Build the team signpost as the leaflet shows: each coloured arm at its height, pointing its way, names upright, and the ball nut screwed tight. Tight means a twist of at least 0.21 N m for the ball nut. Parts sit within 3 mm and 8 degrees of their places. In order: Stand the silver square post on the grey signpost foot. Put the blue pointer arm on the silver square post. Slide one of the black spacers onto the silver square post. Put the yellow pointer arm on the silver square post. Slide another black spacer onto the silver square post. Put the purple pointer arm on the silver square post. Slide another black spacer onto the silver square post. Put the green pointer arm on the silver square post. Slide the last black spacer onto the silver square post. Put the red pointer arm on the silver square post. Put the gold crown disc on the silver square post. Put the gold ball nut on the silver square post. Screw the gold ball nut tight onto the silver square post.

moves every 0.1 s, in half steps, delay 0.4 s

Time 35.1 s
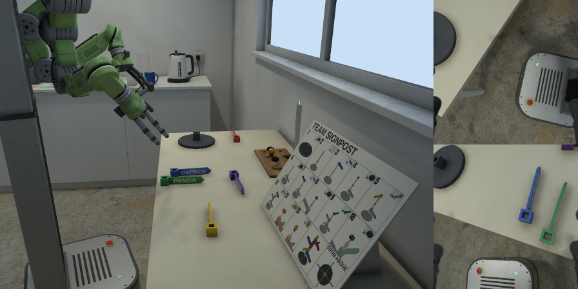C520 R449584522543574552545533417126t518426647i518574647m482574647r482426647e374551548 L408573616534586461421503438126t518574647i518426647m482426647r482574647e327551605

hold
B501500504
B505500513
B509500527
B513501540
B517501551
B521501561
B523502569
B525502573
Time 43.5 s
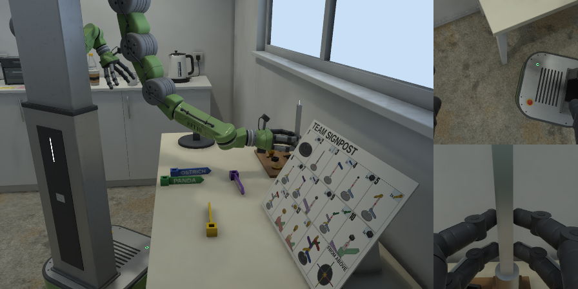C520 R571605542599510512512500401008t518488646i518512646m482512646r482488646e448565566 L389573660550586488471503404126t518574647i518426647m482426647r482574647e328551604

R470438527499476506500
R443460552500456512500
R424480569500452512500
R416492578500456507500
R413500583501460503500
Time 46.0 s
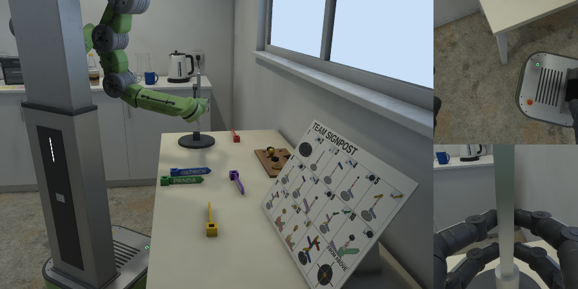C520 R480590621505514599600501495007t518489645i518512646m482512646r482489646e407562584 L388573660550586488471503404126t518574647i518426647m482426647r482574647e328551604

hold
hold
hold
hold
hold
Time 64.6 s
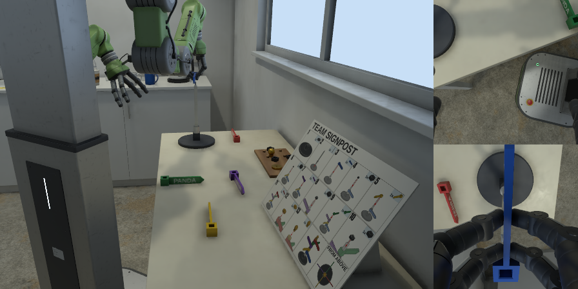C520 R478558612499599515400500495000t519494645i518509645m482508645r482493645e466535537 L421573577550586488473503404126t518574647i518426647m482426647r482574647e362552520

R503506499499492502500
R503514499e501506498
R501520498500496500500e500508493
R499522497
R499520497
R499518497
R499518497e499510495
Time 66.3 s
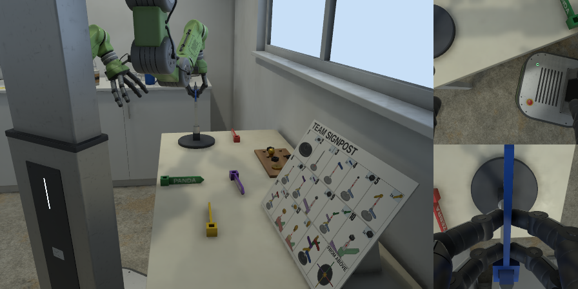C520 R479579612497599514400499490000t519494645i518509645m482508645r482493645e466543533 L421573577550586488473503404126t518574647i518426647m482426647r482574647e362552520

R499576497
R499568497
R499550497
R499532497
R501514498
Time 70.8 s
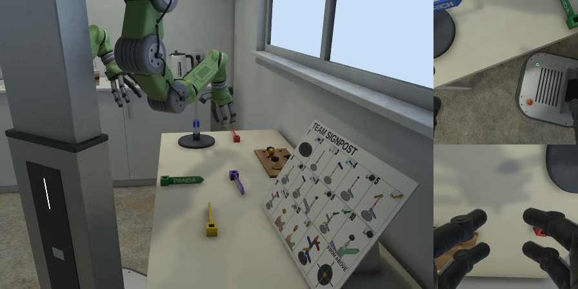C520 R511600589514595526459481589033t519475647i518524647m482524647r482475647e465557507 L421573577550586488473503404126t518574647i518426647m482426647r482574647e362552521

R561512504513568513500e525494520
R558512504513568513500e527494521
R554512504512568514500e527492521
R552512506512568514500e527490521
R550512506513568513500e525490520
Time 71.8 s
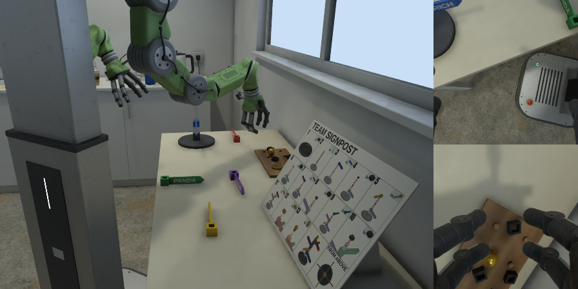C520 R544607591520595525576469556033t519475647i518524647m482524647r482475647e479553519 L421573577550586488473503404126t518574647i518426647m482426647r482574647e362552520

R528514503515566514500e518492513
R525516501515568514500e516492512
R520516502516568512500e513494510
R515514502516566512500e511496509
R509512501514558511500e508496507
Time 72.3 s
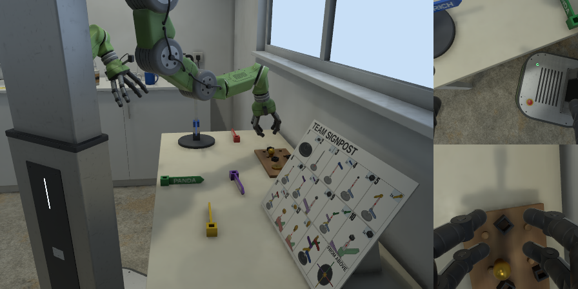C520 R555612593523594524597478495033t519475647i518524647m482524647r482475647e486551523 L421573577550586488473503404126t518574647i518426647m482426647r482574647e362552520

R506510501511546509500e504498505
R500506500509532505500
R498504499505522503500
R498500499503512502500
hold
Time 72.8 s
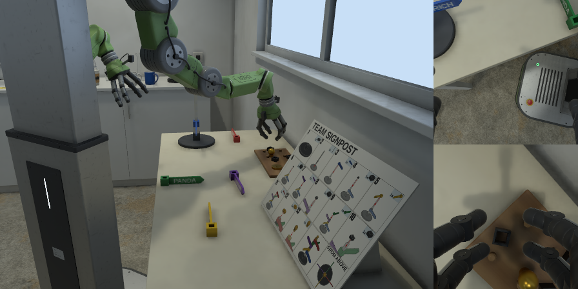C520 R560617594525594523578494438033t519475647i518524647m482524647r482475647e490549526 L421573577550586488473503404126t518574647i518426647m482426647r482574647e362552520

hold
R499512497500500500500
R498526496
R497536498
R498538499
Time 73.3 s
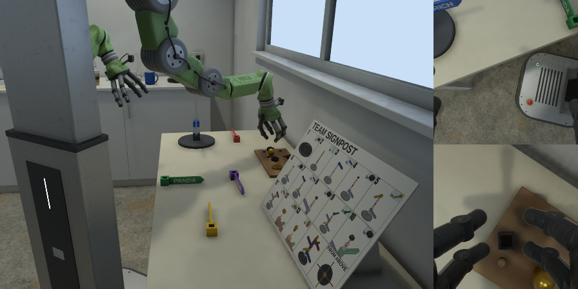C520 R561618594526594522566500425033t519475647i518524647m482524647r482475647e490549526 L421573577550586488473503404126t518574647i518426647m482426647r482574647e362552520

R498532499
R498524496
R498510499
hold
hold
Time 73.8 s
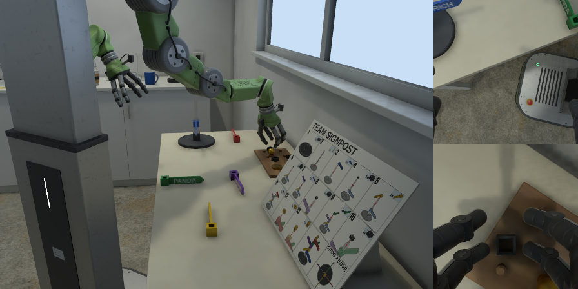C520 R561625594526594522566500425033t519475647i518524647m482524647r482475647e491550527 L421573577550586488473503404126t518574647i518426647m482426647r482574647e362552521

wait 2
Rm500490500r500510500
Rm500489499r500511499
Rm500491499r500508499
Rm500495499r500505499
hold
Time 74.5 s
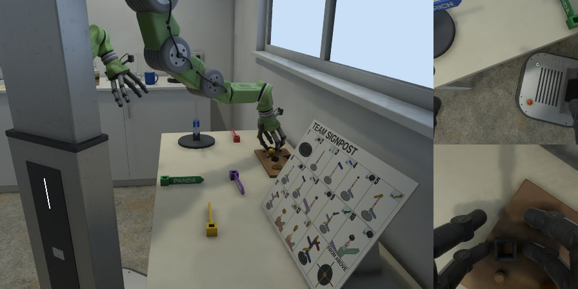C520 R561628594526594522566500425033t519475647i518524647m482524647r482476646e491550527 L421573577550586488473503404126t518574647i518426647m482426647r482574647e362552521

hold
hold
Rm500496499
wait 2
R498486499
R496466500
R488434504501488498500
R472410509501476498500
R449400516501470498500
R430402524501468498500
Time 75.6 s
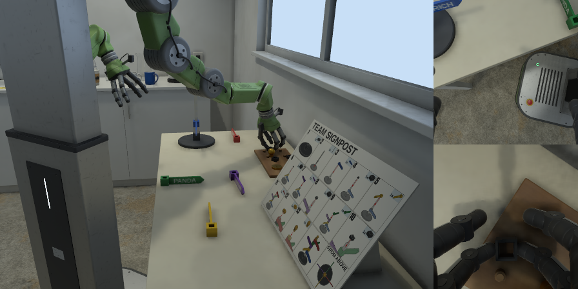C520 R560628593526594522566500425033t519475647i518524647m482518647r482483647e491550527 L421573577550586488473503404126t518574647i518426647m482426647r482574647e362552521

R418406528501468498500
R412410531500470500500
R411412533500472500500e473490502 Le500498500
R410414535500474500500e477486507
R410416535500476500500e481482512
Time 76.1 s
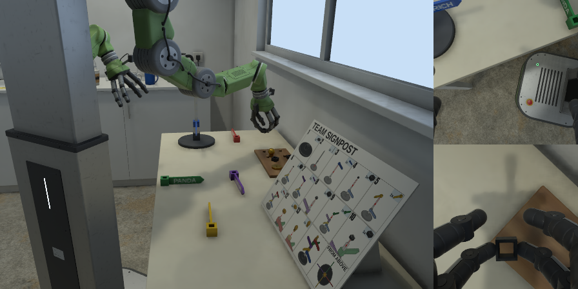C520 R551606597523593528579499439033t519475647i518524647m482518647r482483647e484549523 L421573577550586488473503404126t518574647i518426647m482426647r482574647e362552520

R407416535499476502500
R404420536499476502500
R403420538499476502500
R402424539499476502500
R399428540499478502500
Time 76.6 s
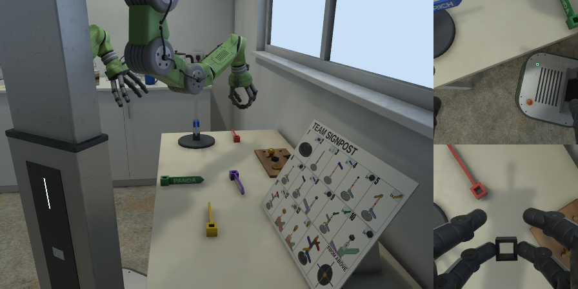C520 R527583606517593534592497461033t519475647i518524647m482518647r482483647e476546523 L421573577550586488473503404126t518574647i518426647m482426647r482574647e362552520

R397436541500476504500
R395446540498474503500
R404466536499474502500e481478533
R419486531501476503500e485490526
R448508520500480504500e492500514
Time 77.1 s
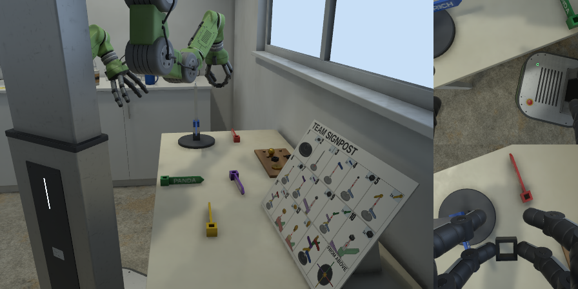C520 R501563617510593536598497481033t519475647i518524647m482518647r482483647e471538529 L421573577550586488473503404126t518574647i518426647m482426647r482574647e362552520

R476516509501486503500e497508505
R493514500
R499506497502496501500
hold
hold
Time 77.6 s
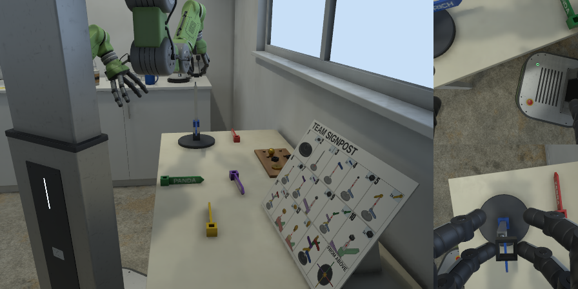C520 R478556626500593536600499503033t519475647i518524647m482518647r482483647e466533536 L421573577550586488473503404126t518574647i518426647m482426647r482574647e362552520

hold
R501508498500502500500
R501518498
R499524497500502500500
R499524497
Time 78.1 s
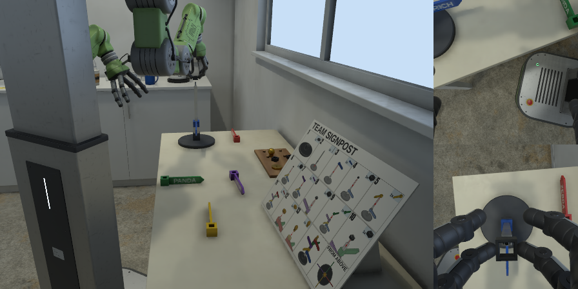C520 R477558626498593536600500507033t519475647i518524647m482518647r482483647e466534536 L421573577550586488473503404126t518574647i518426647m482426647r482574647e362552520

R499520497
R501516498
R498518499
R498520499
R499530497504500500500
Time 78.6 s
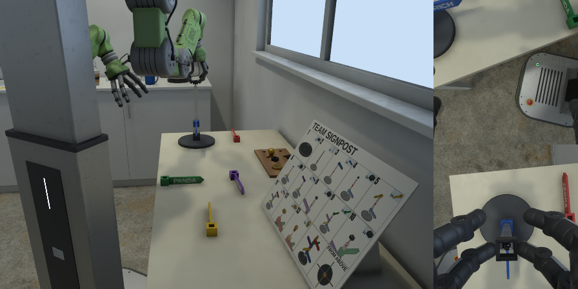C520 R478564626498593536600500505033t519475647i518524647m482518647r482483647e466536535 L421573577550586488473503404126t518574647i518426647m482426647r482574647e362552520

R500542496512500500500
R501548494521500501500
R500544493531500502500
R499540490538500502500
R499538490540500503500
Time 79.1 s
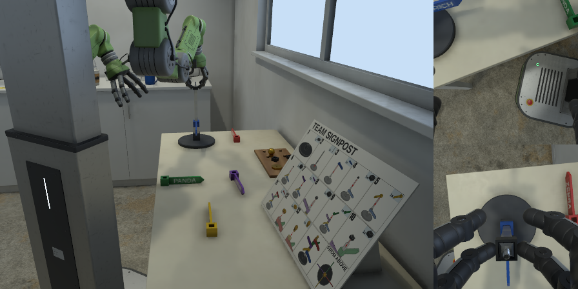C520 R477571626498593538600500505033t519475647i518524647m482518647r482483647e465539533 L421573577550586488473503404126t518574647i518426647m482426647r482574647e362552520

R499538490540500503500
R501540491540500503500
R501548491538500502500
R501558491535500500500
R499568495523500500500
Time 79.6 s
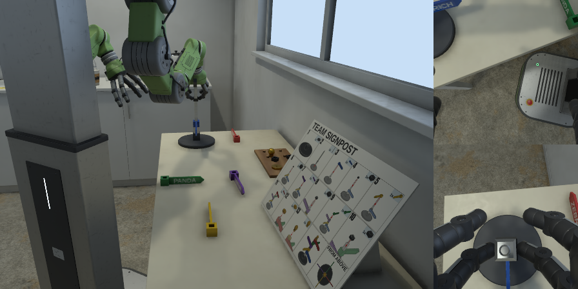C520 R478582626496577563600500505033t519475647i518524647m482518647r482483647e463553516 L421573577550586488473503404126t518574647i518426647m482426647r482574647e362552520

R499572497
R500556500
R500538500
R498516499
R499506497
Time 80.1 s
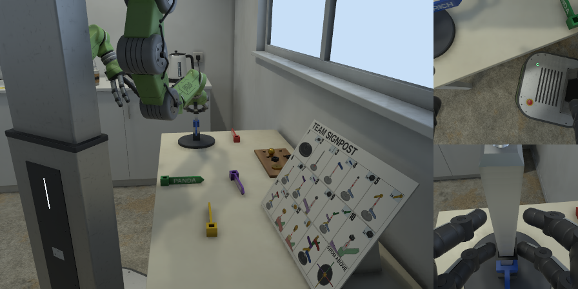C520 R478596625496558582600500506033t519475647i518524647m482518647r482483647e459561500 L421573577550586488473503404126t518574647i518426647m482426647r482574647e362552521

hold
hold
Rm500508500r500492500
Rm500509499r500491499
Rm500509499r500491499
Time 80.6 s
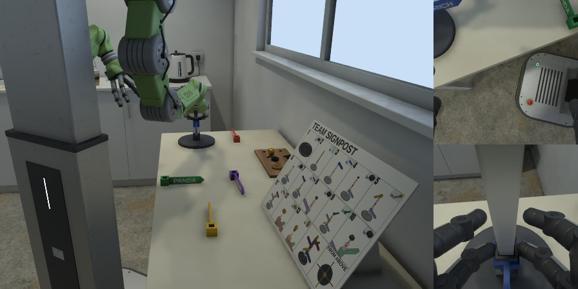C520 R478603625496557582600500505033t519475647i518524647m482518647r482483647e459563499 L421573577550586488473503404126t518574647i518426647m482426647r482574647e362552521

Rm500504500r500495500
Rm500500501r500499501
Rr500501501
Rm500498500r500502500
hold
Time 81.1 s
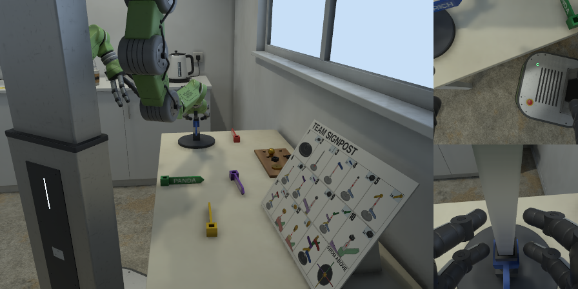C520 R478603625496557582600500505033t519475647i518524647m482526646r482474646e459563499 L421573577550586488473503404126t518574647i518426647m482426647r482574647e362552521

hold
R499490486
R501480470
R504468451496500500500
R511460439490500501500
R541478438479498504500
R573504444470494508500
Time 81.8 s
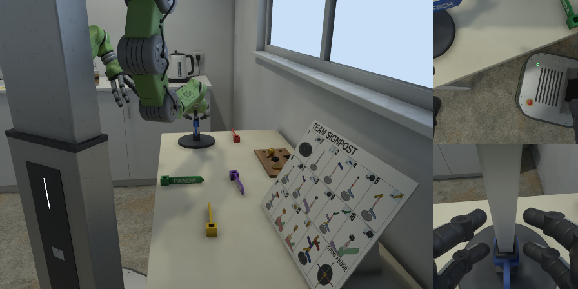C520 R478602623496557582600500505033t519475647i518524647m482525647r482475646e459562498 L421573577550586488473503404126t518574647i518426647m482426647r482574647e362552521

R597524446467494508500
R607532445469496505500
R609534442472496504500
R605534437475496504500
R602534430475498504500
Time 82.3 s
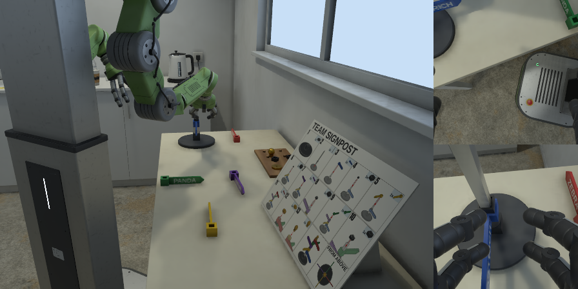C520 R489598607491570571600505508033t519475647i518524647m482525647r482475646e458560494 L421573577550586488473503404126t518574647i518426647m482426647r482574647e362552521

R598534426475498504500
R592532420476498502500
R585530411475498499500
R576528403475498499500
R567524396475498499500
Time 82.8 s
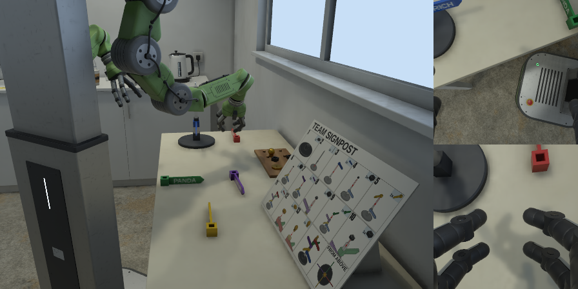C520 R516608590486584553599511509033t519475647i518524647m482525647r482475646e467558504 L421573577550586488473503404126t518574647i518426647m482426647r482574647e362552521

R553520387475498499500
R538516381475498499500
R522512378476498497500
R505506375478498498500
R491502374478498498500
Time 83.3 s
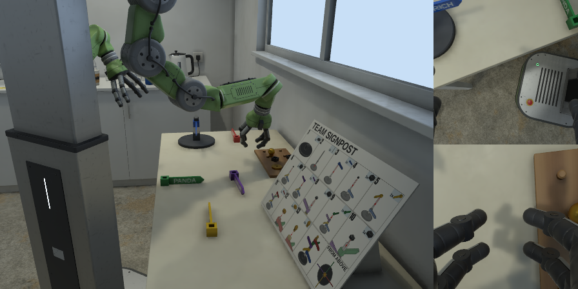C520 R537616564484593534599514509033t519475647i518524647m482525647r482475646e478555507 L421573577550586488473503404126t518574647i518426647m482426647r482574647e362552520

R479500376479498497500
R467498376480498495500
R458494379481498496500
R450494384481498496500
R445494386481498496500
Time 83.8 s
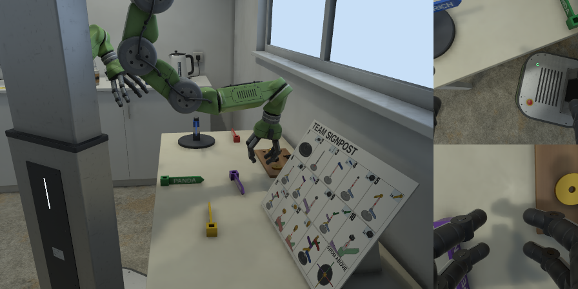C520 R540618531485598515599514507033t519475647i518524647m482525647r482475646e476555501 L421573577550586488473503404126t518574647i518426647m482426647r482574647e362552521

R439492387481500496500
R435492389481500496500
R431494394481498496500
R428496394482498494500
R424500397481498493500
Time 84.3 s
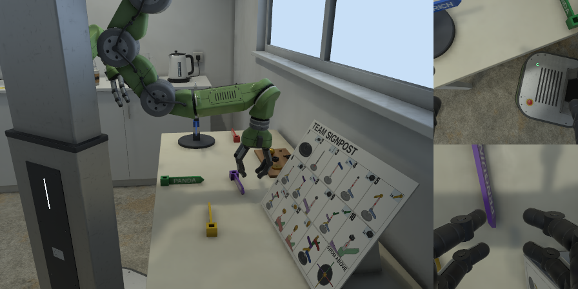C520 R527617500489599500599511507033t519475647i518524647m482525647r482475646e459556495 L421573577550586488473503404126t518574647i518426647m482426647r482574647e362552521

R424502401479498492500
R430506414479498492500
R440512432479498492500
R459516455481500493500
R479516473485500494500
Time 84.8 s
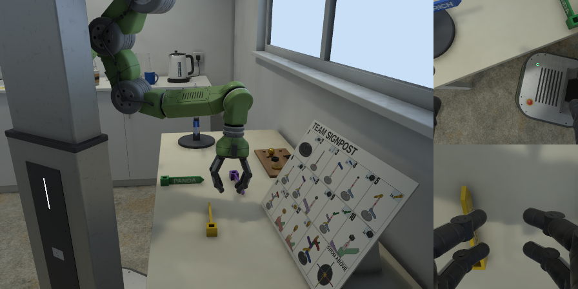C520 R509616471495599486600506507033t519475647i518524647m482525647r482475646e440555500 L421573577550586488473503404126t518574647i518426647m482426647r482574647e362552521

R491512488490498497500
R496506495494498499500
hold
hold
hold
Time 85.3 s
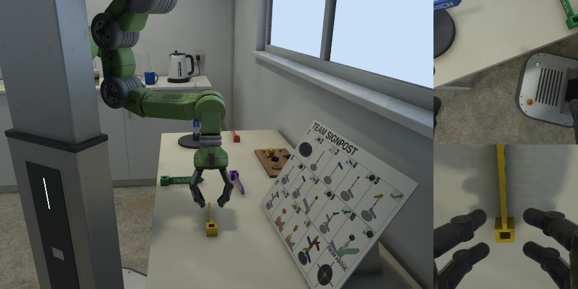C520 R498619458502596472600500507033t519475647i518524647m482525647r482475646e429554511 L421573577550586488473503404126t518574647i518426647m482426647r482574647e362552521

hold
hold
R500502500
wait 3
R500508500
R500518500
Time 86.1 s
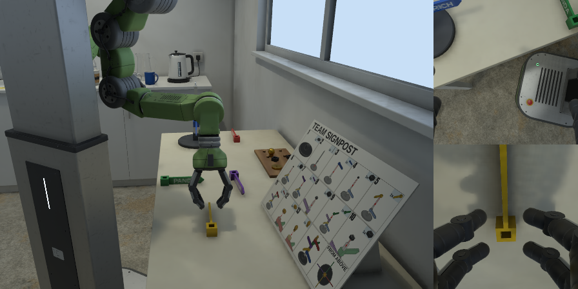C520 R497620457502595470600500507033t519475647i518524647m482525647r482475646e428554511 L421573577550586488473503404126t518574647i518426647m482426647r482574647e362552521

R499530502
R499538502
R500538500501500498500
R500532500
R500524500
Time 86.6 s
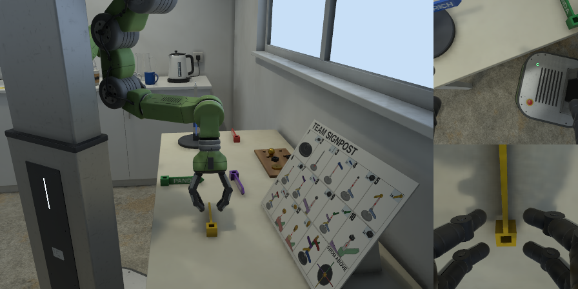C520 R497622457502595470600500507033t519475647i518524647m482525647r482475646e428554511 L421573577550586488473503404126t518574647i518426647m482426647r482574647e362552521

R500516500
R500508500
hold
hold
Rt500505500i500495500m500495500r500505500
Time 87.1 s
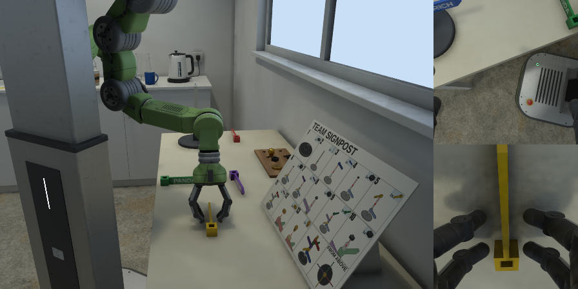C520 R497631458503596471600500507033t519475647i518524647m482525647r482475646e429556511 L421573577550586488473503404126t518574647i518426647m482426647r482574647e362552521

hold
Rt500505500i500495500m500495500
Rt500505500i500495500m500495500r500505500
Rt500505500i500495500m500495500
Rt500505500i500495500m500495500r500505500
Rt500505500i500495500m500495500r500505500
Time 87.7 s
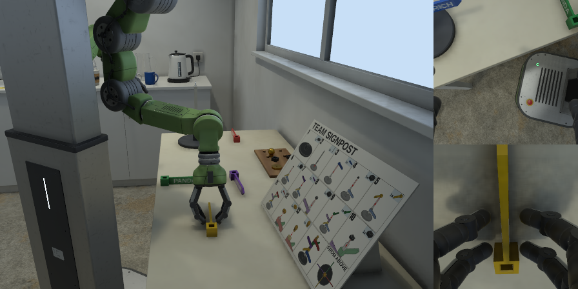C520 R497631458503596471600499507024t519480647i518520647m482521647r482479646e429556511 L421573577550586488473503404126t518574647i518426647m482426647r482574647e362552521

Rt500505500i500495500m500495500r500505500
R500502500t500505500i500494500m500495500r500505500
Rt500505500i500494500m500495500r500505500
Rt500505500i500494500m500495500r500505500
R500502500t500500499i500499500m500495500r500505500
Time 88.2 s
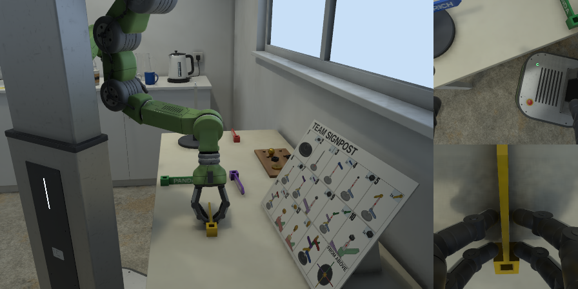C520 R497631458503596471600499507010t519487647i518513647m482514647r482486646e429556511 L421573577550586488473503404126t518574647i518426647m482426647r482574647e362552521

Rt500507497i500490496m500492497r500508497
Rt500518491i500475486m500476487r500523487
Rt500528484i500462474m500464475r500536475
Rt500529481i500459470m500461471r500538472
R500492500t500526484i500463474m500465475r500534476
R500478500t500520489i500470482m500472483r500527484
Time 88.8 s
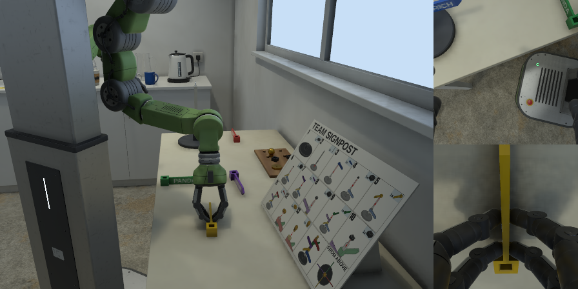C520 R497631458503596471600499507003t519491647i518509647m482509647r482490647e429556510 L421573577550586488473503404126t518574647i518426647m482426647r482574647e362552521

R509456505500496507500
R523436516501486517500
R548434533504480525500t500521488i500467480m500470481r500529482
R574450556506476529500t500524486i500464476m500467478r500533479
R590466575506476529500t500526483i500461472m500463474r500536475
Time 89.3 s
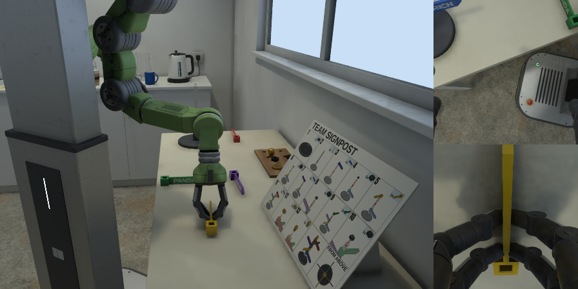C520 R497629458503596471600499507000t519493646i518509647m482508646r482492646e428556511 L421573577550586488473503404126t518574647i518426647m482426647r482574647e362552521

R592476585508476526500t500527482i500460470m500462472r500537473
R586478593508478521500
R577478602509480517500r500537474
R565478606510480515500
R553478606511480513500
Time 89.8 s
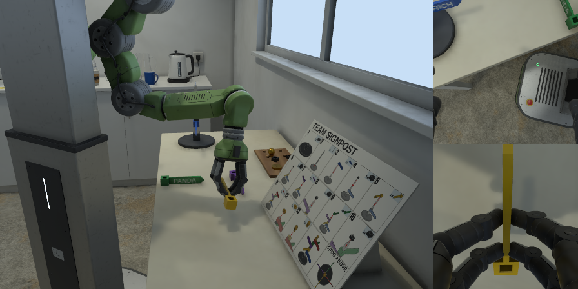C520 R511616469488595473595519525000t519493646i518508646m482508646r482492646e443556497 L421573577550586488473503404126t518574647i518426647m482426647r482574647e362552521

R544476610512480512500
R534472615511480509500e563458531 Le500502500
R520466619512480507500
R507464621513480505500
R494462620512480503500
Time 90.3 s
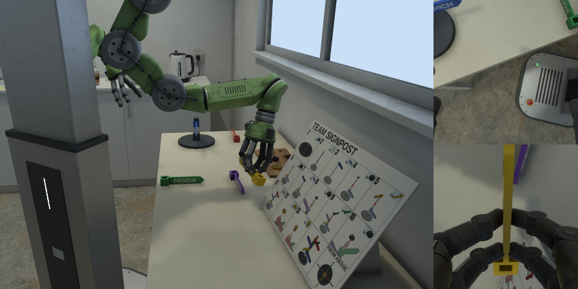C520 R530611496477594475584532544000t519494646i518508646m482508646r482492646e469551497 L421573577550586488473503404126t518574647i518426647m482426647r482574647e362552521

R483458618512480503500
R471454615513478501500
R461452612512480500500
R454450608511480497500
R449450605511480497500
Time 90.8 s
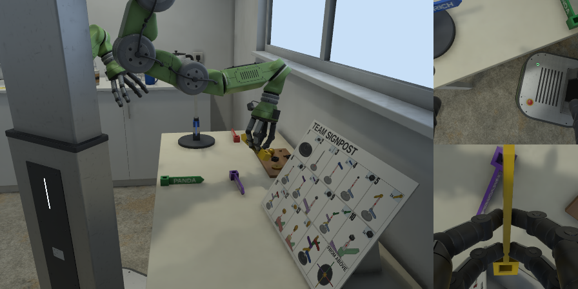C520 R535602527476595479572532562000t519494646i518509646m482508646r482492646e481541506 L421573577550586488473503404126t518574647i518426647m482426647r482574647e362552521

R441448602511480497500
R436448599510482494500
R432446595510482494500
R430446591510480494500e482482534
R426446589510480492500e481490535
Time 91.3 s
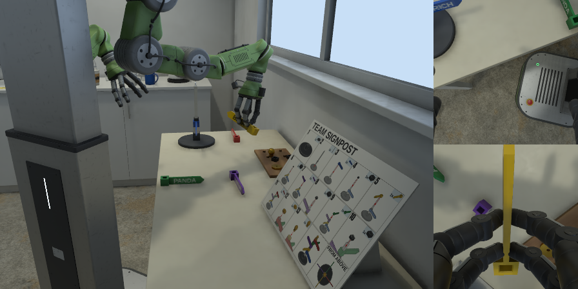C520 R525590557481597484559525577000t519494646i518509646m482508646r482492646e480533515 L421573577550586488473503404126t518574647i518426647m482426647r482574647e362552521

R424448585508480491500
R420446583508480491500t500524485i500462474m500465475r500534477
R417446581509480489500t500525484i500461472m500463473r500535475
R416448578509478489500t500520489i500467480m500470481r500529483
R415450577508476486500t500519490i500469481m500472482r500527484
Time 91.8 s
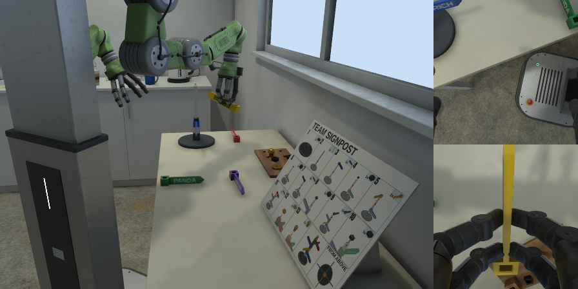C520 R508576582490599489545515588000t519494646i518509646m482507646r482492646e475527524 L421573577550586488473503404126t518574647i518426647m482426647r482574647e362553521

R413454576507474484500t499520489i500467480m500470481r500529483
R410458572507472481500r500529482
R415468564506470478500t500523486i500464476m500466477r500532479e452486541
R427486552506468474500t500526484i500461472m500463473r500535475e452494530
R449500535504472477500t500527483i500460471m500462472r500537474
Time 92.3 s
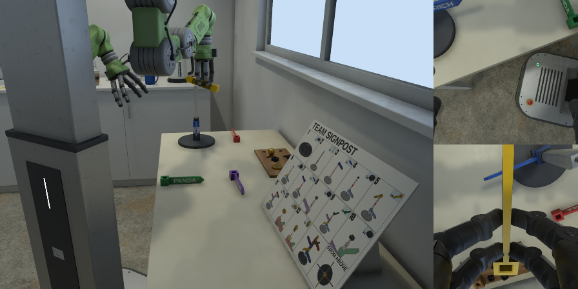C520 R486563605503600494527505596000t519493646i518508646m482508646r482492646e468520536 L421573577550586488473503404126t518574647i518426647m482426647r482574647e362553521

R475510515505480484500
R493510503503488490500t500525485i500462474m500465475r500534477
R502508497t500519489i500469481m500472482r500527484
R502502497501498498500
hold
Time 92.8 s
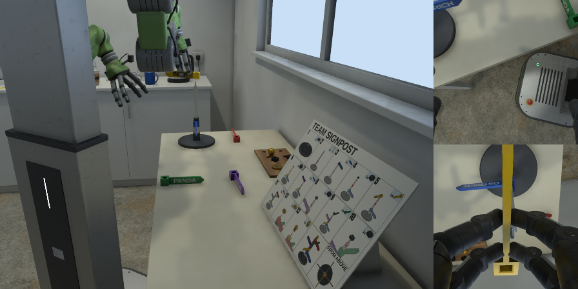C520 R467557621524597501501498600000t518493646i518508646m482507646r482492646e456517546 L421573577550586488473503404126t518574647i518426647m482426647r482574647e362553521

Rm500471482
hold
hold
hold
hold
